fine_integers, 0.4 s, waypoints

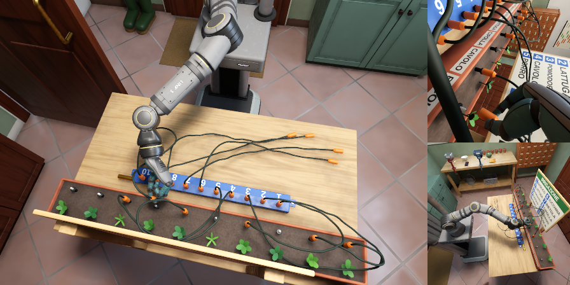R 748 -47 168, 75 -31 -58, 40 92 3, 2, tips 15 30 104, 13 50 105, 6 38 53. Base. Camera 871 182 892, -40 -13 -91, -21 98 -4
74792,-4733,16752,4659,21516,-2012,160,1523,2976,10401,1328,5022,10464,562,3768,5269,0,0,0

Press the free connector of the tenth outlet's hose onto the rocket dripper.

75538,-4832,15785,4710,21447,-1908,0,1321,3873,10102,1428,4020,10063,560,3775,5267,59,70,0
